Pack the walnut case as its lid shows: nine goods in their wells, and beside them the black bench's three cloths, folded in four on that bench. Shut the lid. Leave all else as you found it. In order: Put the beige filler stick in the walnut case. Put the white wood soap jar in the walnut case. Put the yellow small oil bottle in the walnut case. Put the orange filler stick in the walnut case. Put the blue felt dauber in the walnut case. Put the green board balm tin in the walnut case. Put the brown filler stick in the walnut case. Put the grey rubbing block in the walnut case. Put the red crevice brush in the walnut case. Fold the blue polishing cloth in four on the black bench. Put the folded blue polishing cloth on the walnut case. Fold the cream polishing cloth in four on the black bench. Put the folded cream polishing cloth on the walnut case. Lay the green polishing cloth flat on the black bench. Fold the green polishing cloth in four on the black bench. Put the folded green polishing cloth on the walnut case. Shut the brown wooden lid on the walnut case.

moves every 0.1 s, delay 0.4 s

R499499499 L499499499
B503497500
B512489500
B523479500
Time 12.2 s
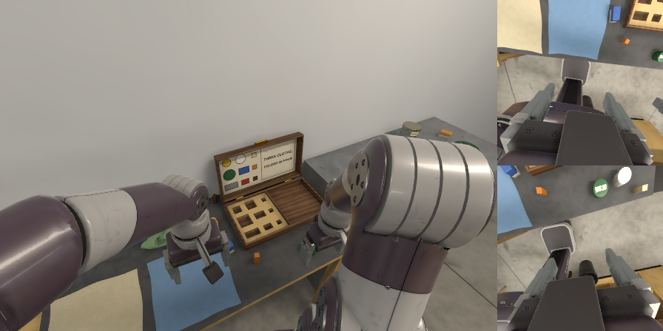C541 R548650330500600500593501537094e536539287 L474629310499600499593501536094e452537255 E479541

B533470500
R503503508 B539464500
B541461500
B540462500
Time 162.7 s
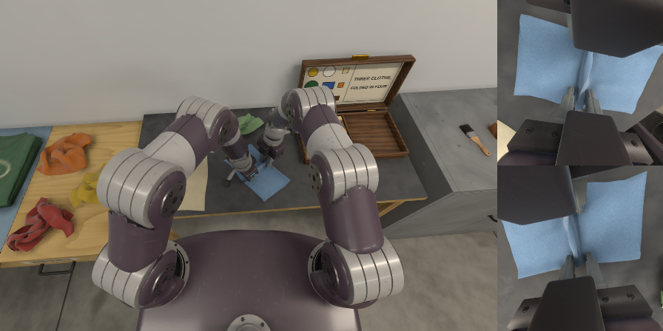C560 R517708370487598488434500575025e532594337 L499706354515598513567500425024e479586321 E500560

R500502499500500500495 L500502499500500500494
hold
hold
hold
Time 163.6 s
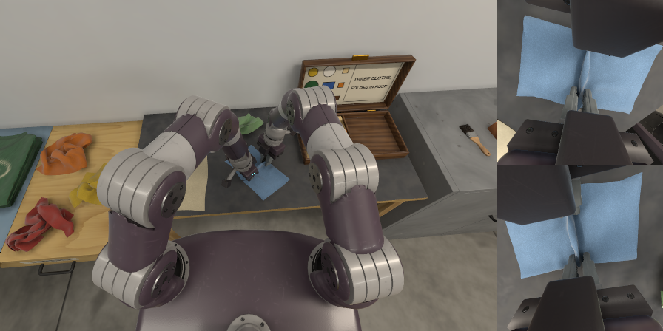C560 R517708370486598488434500575009e533594337 L499706354515598513567500425011e479586321 E500560

hold
hold
R500502499500500500503
R500502499500500500495
hold
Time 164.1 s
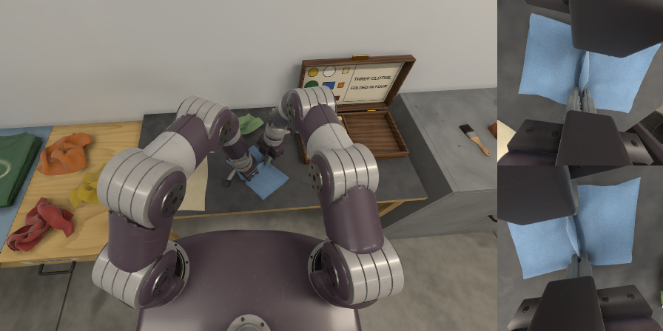C560 R517708370486598487433500574005e533594337 L499706354515598513567500425008e479586321 E500560

hold
hold
hold
hold
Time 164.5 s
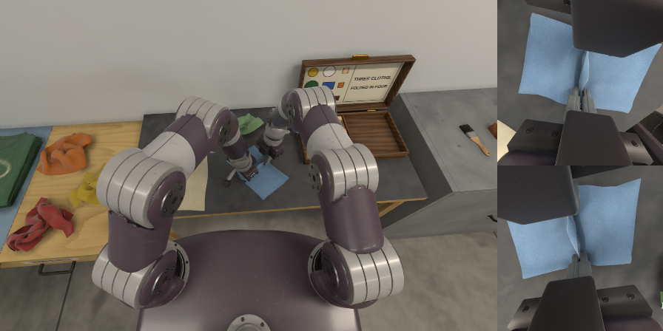C560 R517708370486598487433500574003e533594337 L499706354515598513567500425008e479586321 E500560

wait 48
R500496499 L500496498
R500490499 L500491498
R500486499 L500487499
R500485498 L499485498500500500495
R500481498 L499481499
R500477498 L500478499
R500474499e501491497 L500475499e501476502
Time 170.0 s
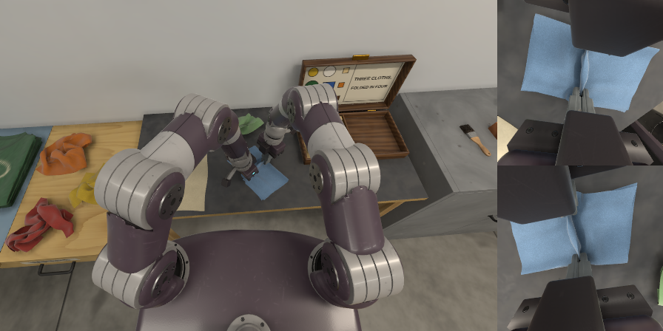C560 R517705369486598487433500574003e533591336 L499703353515598513567500425005e479583319 E500560

R500473499500501500500e501494494 L499473498e500475500
R500472497501502500500e502495493 L499473498500501501500e498477496
R500472494500503500500 L498473498500503501500
R501472492500506500500 L497473497500507500500
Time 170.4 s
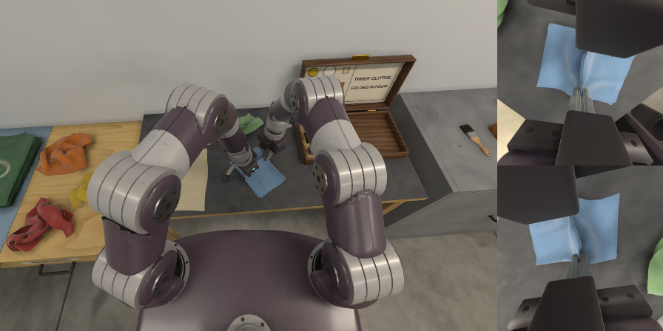C560 R517696369486598487433500574003e533584333 L499694353515598513567500425003e479574319 E500560

R501474490500509500500 L497475496500510500500
R501479487500511500500 L496480495499511500500
R501483484499513500500 L495483494499512500500
R501488482499513500500 L495488492500513500500
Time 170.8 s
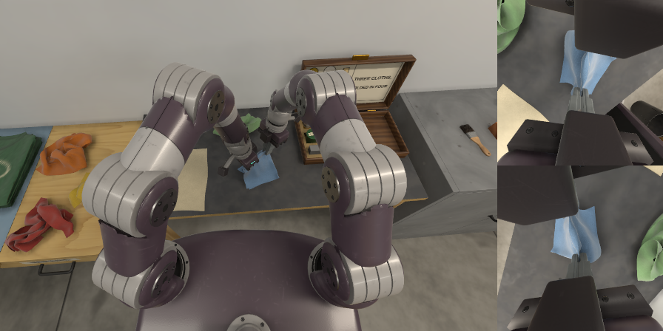C560 R517685368486598489436500577003e534578328 L499683353515598513564501423003e478566317 E500560

R500493481500513500500 L496493490500513501500
R500496481500513500500 L496497491500513501500
R500498482499513500500 L496498493500514500500
R499500484499513501500 L497500494500513500500
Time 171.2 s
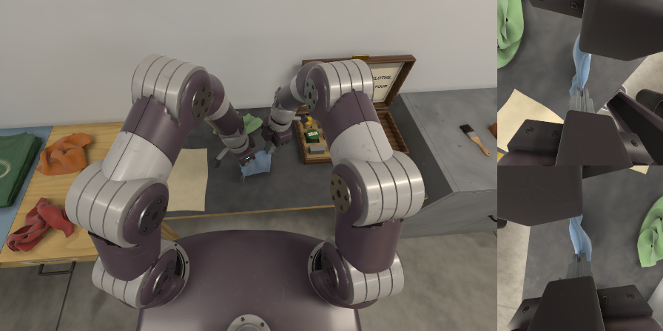C560 R517676363484598491451500587003e536568322 L497675351517598509550500413003e474560312 E500560

R499501484500513501500 L497501494500513500500
R500501484500513500500 L497501493500513500500
R500501484500512500500 L497500493500512500500
R499501487500510500500 L497500495500510500500
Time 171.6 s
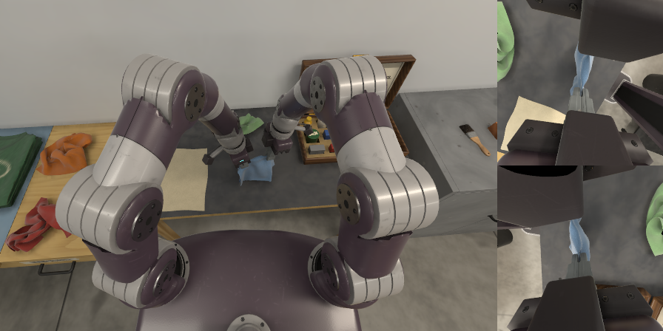C560 R517675355483598494469500595003e536563317 L495674348518598506531500405003e472558310 E500560

R499500491500507500500 L498500496500507500500
R500500495500504500500 L499500498500504500500
hold
hold
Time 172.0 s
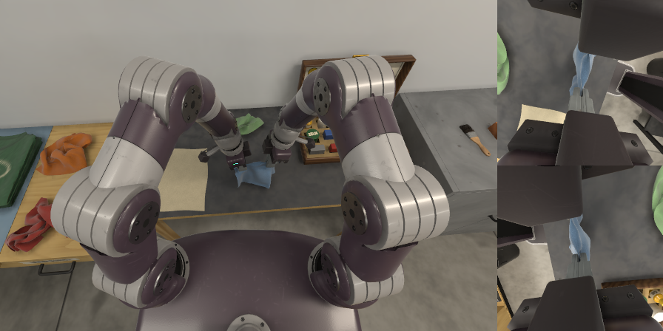C560 R517676349482598498487499599003e536560313 L494675346519598502513500401003e471559310 E500560

hold
hold
hold
L500500499
